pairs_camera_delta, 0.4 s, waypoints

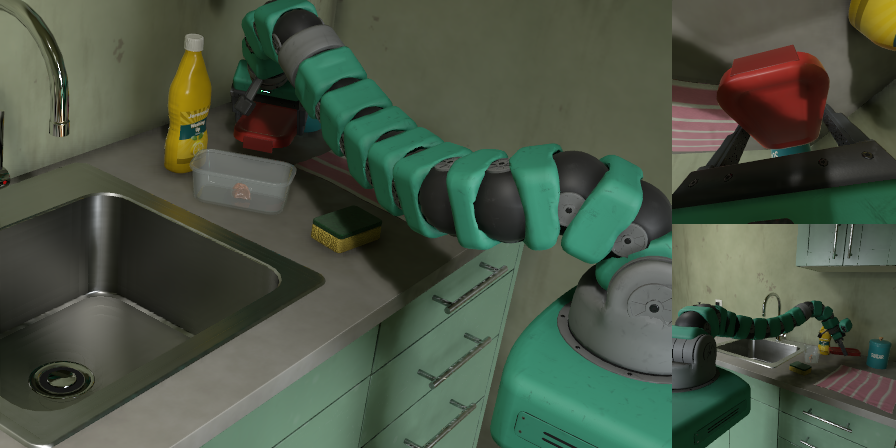R -112 -176 1912, -4 54 84, -98 -20 8, 97. Camera 797, 13 -88 -45

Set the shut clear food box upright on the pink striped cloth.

position x=+17 y=-11 z=-30 rotation rx=+2.1 ry=-6.1 rz=-2.9 grip=-10
